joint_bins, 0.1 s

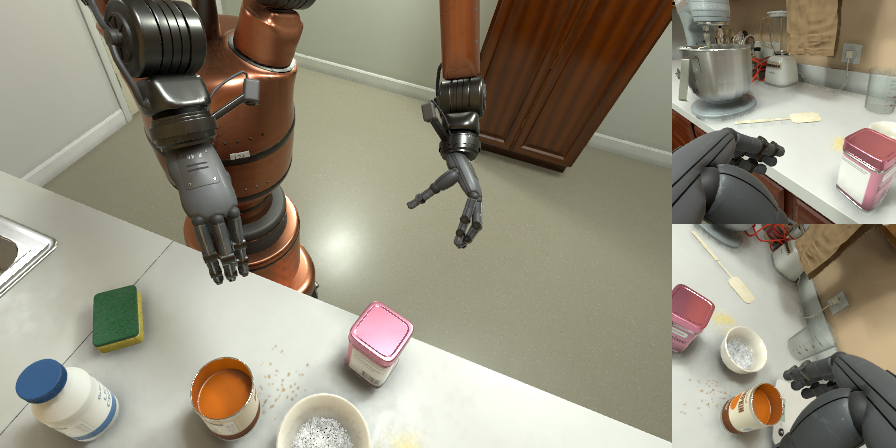R joints -30 53 -7 73 -33 29 28, 614 86 251, 1 -1 -100, 95 31 0, 81, tips 13 -10 103, 18 89 104, 3 90 105, -11 90 102. L joints 38 37 -6 105 107 39 -96, 526 391 155, 43 -62 -65, -84 -54 -4, 81, tips 13 10 103, 18 -89 104, 3 -90 105, -11 -90 102. Torso joints 263. Camera 910 158 620, -64 12 -76, 11 99 6

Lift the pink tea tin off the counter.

129 129 131 127 128 127 123 255 128 128 128 128 128 128 128 128 128 128 128 128 128 142 132 122 148 137 119 255 128 128 128 128 128 128 128 128 128 128 128 128 128
